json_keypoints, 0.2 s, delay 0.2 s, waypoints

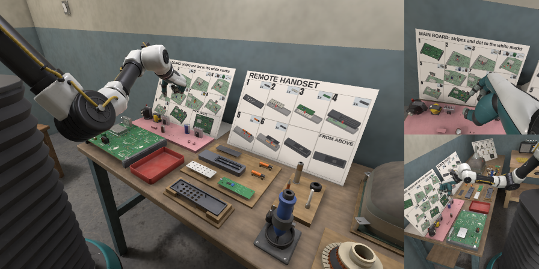R 530 -369 186, 30 37 -88, 80 -60 1, 18, tips 15 24 124, 15 70 126, 7 43 74, -10 41 66, -22 39 59. Base. Camera -293 -704 465, 85 21 -48, 24 -97 0
{"arm": {"points": [493.5, -413.7, 291.3, 514.4, -357.3, 185.7, 544.7, -380.2, 186.3], "thumb": [14.9, 23.7, 124.3], "index": [15.3, 70.1, 125.6], "middle": [6.7, 43.4, 73.9], "ring": [-9.9, 40.5, 66.0], "little": [-21.7, 39.4, 59.5]}, "base": [0.0, 0.0, 0.000]}

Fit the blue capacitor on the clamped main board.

{"arm": {"points": [492.0, -455.8, 261.4, 507.9, -397.1, 156.1, 541.0, -418.4, 156.6], "thumb": [15.0, 22.8, 124.3], "index": [15.2, 71.0, 125.6], "middle": [6.6, 43.4, 74.0], "little": [-21.4, 39.4, 59.6]}, "base": [-0.4, 0.2, 0.000]}
